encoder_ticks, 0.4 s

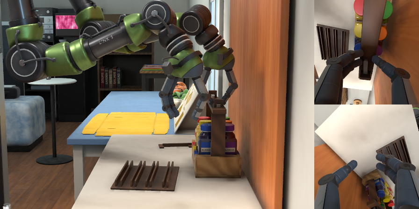R joints 8 1 113 -13 -78 -159, 513 -302 222, -1 2 -100, -87 50 2, 41, tips 0 -30 146, 12 28 147, -12 28 147. L joints -30 27 78 -19 -72 -149, 614 -50 219, -4 0 -100, 100 1 -4, 19, tips 0 20 146, 12 -15 147, -12 -16 146. Torso joints 773. Base. Camera 475 -1487 425, -2 99 -15, 100 2 0
2136,2064,3334,1898,1166,237,41,0,-30,146,12,28,147,-12,28,147,1706,2350,2937,1829,1230,357,19,0,20,146,12,-15,147,-12,-16,146,773,0,0,2048

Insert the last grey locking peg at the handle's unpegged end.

2136,2062,3336,1897,1165,237,41,0,-29,145,12,28,146,-12,28,146,1704,2319,2985,1831,1215,350,10,0,17,145,12,-17,147,-12,-16,146,773,0,0,2048
